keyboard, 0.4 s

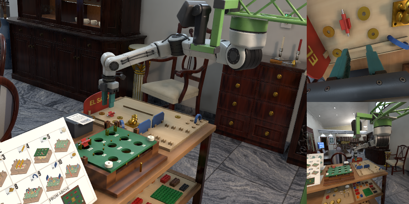R -183 619 1601, 0 100 0, 81 0 -59, 36. Base. Camera 720, 3 35 94, 100 -8 0

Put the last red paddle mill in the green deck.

> d12 f35 w47
